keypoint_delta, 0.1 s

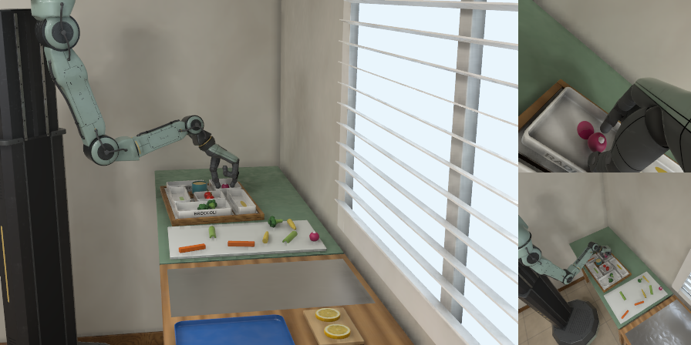R -124 692 2534, 0 100 0, 98 0 22, 20, tips 19 28 149, 20 81 150, 8 53 81, -13 49 72. Base. Camera 743, 0 25 97, 100 0 0

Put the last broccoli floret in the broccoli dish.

R505473489487500500514500501t500490500i499512500m500500503r500499506 B500500500
